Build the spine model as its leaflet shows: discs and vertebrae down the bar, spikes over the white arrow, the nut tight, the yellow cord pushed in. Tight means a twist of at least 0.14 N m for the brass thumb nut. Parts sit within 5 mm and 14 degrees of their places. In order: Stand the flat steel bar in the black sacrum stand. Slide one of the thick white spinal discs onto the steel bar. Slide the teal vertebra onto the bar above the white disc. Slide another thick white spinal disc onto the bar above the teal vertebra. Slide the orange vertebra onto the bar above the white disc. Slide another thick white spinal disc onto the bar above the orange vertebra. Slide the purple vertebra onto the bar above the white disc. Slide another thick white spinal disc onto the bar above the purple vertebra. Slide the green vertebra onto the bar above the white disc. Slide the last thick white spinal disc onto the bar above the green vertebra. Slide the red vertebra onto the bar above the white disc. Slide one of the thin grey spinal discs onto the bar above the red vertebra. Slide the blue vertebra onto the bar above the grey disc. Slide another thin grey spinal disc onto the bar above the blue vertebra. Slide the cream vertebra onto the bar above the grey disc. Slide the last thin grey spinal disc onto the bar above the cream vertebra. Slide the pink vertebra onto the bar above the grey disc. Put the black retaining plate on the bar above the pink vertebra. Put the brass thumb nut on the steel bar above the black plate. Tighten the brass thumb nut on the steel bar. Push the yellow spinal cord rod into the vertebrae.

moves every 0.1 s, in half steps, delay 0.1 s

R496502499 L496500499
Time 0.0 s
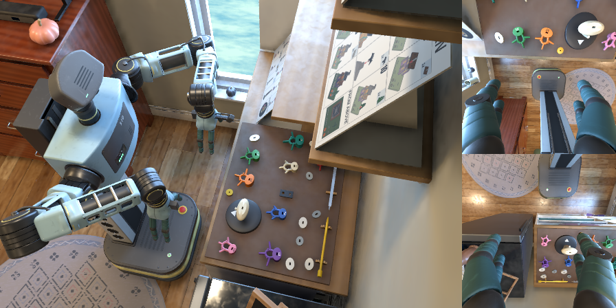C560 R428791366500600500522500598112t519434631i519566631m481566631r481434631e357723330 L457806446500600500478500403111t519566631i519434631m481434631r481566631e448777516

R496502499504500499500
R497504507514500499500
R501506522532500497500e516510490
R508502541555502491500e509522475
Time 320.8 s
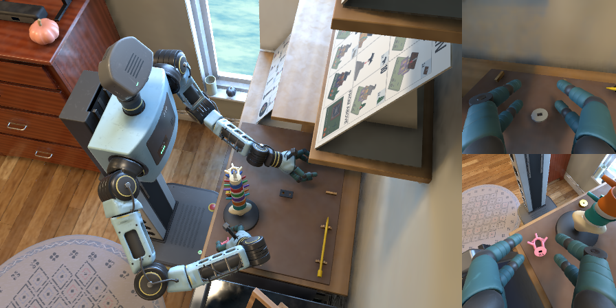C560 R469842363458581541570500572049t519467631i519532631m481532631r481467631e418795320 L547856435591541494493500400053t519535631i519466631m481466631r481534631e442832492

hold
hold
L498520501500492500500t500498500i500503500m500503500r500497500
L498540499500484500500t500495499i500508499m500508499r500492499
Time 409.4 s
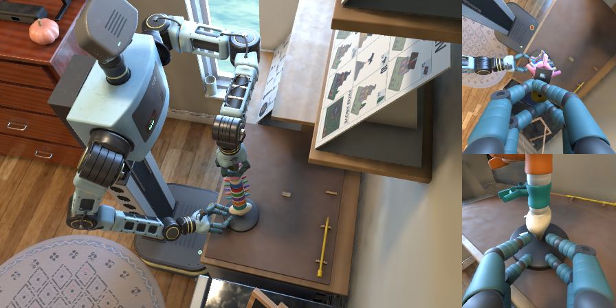C560 R465863392587537532535500406020t518482631i519518631m481518631r481482631e362790372 L478779397500600500595500532000t520496626i519489633m481504625r481511632e491731471

hold
hold
L501502502500506500500
Rr500500501 L501504502498512499500
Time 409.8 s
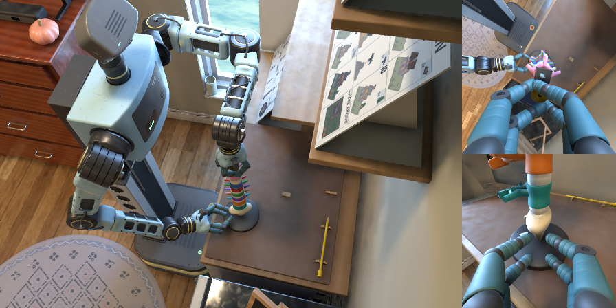C560 R466863392587537532535500406020t518482631i519518631m481518631r481482630e362790372 L478779397500600500595500531000t520496626i519489633m481504625r481511632e491731471

L501504502498518499500
Rm500501501r500501501 L499504502500520500500
L499506502500522500500
L501506502500522500500
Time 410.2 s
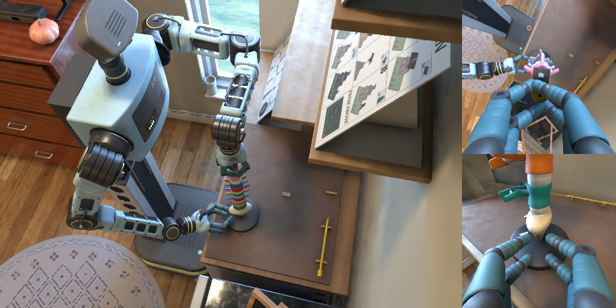C560 R465863392587537532535500406020t518482631i519518631m481518631r481482631e362790372 L478779397500600500598500519000t520496626i519489633m481504625r481511632e491732472

L501506502500522500500
L501500502500496500500
hold
hold
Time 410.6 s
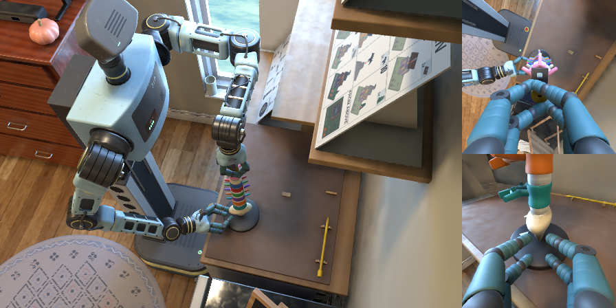C560 R465863392587537532535500406020t518482631i519518631m481518631r481482631e362790372 L478779396500600500599500517000t520495626i519488633m481504625r481511632e491732471

L499500502
hold
Rt500498500i500502500m500503500r500497500
Lt499496497i500528483m500510493r500472483
